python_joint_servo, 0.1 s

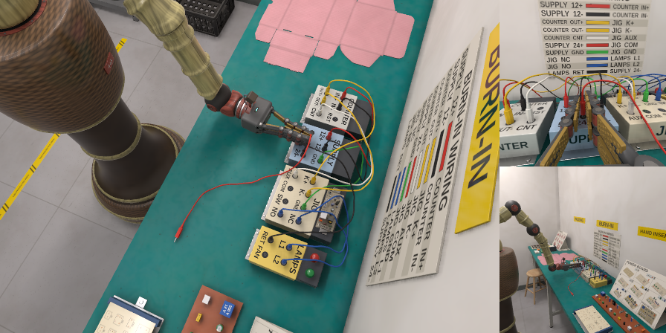R joints 5 57 74 33 -163 72 -6, 778 -146 85, 93 -37 -3, -37 -93 2, 10. Torso joints 406. Base. Camera 711 -587 895, -8 38 -92, 99 11 -5
arm.servo_j([0.092, 0.997, 1.285, 0.569, -2.844, 1.265, -0.100])
arm.gripper.move(0.010)
torso.move(0.406)
base.move(0.000, 0.000, 0.000)

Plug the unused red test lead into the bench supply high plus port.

arm.servo_j([0.091, 0.996, 1.311, 0.535, -2.840, 1.236, -0.107])
arm.gripper.move(0.006)
torso.move(0.403)
